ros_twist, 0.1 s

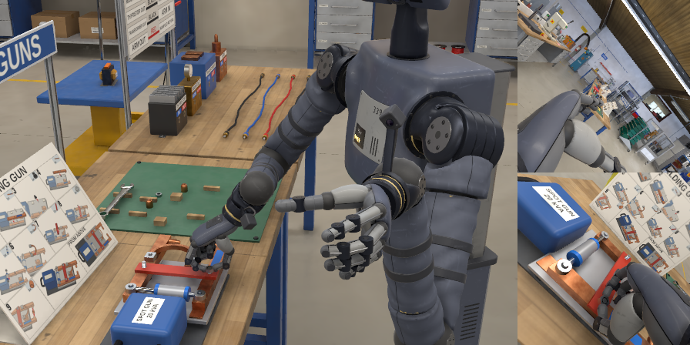R 423 -131 57, 1 0 -100, 95 -30 1, 5, tips 17 32 106, 18 60 108, 7 45 63, -10 42 56, -22 42 51. L 462 489 501, 100 7 4, 8 -99 -11, 96, tips 15 12 123, 21 -106 124, 4 -106 125, -13 -107 122, -28 -104 102. Base. Camera 737 1124 872, -30 -86 -41, -95 33 -1

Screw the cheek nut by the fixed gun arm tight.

right_twist: {linear: {x: 0.000, y: 0.000, z: 0.000}, angular: {x: 0.00, y: 0.00, z: 0.00}}
right_gripper: {position: 0.000}
right_thumb: {thumb_x: -0.006, thumb_y: -0.030, thumb_z: 0.020}
right_index: {index_x: -0.009, index_y: 0.057, index_z: 0.032}
right_middle: {middle_x: 0.000, middle_y: 0.000, middle_z: 0.000}
right_ring: {ring_x: 0.000, ring_y: 0.000, ring_z: 0.000}
right_little: {little_x: 0.000, little_y: 0.000, little_z: 0.000}
left_twist: {linear: {x: 0.000, y: 0.000, z: 0.000}, angular: {x: 0.00, y: 0.00, z: 0.00}}
left_gripper: {position: 0.096}
left_thumb: {thumb_x: 0.000, thumb_y: 0.000, thumb_z: 0.000}
left_index: {index_x: 0.000, index_y: 0.000, index_z: 0.000}
left_middle: {middle_x: 0.000, middle_y: 0.000, middle_z: 0.000}
left_ring: {ring_x: 0.000, ring_y: 0.000, ring_z: 0.000}
left_little: {little_x: 0.000, little_y: 0.000, little_z: 0.000}
cmd_vel: {linear: {x: 0.000, y: 0.000}, angular: {z: 0.00}}
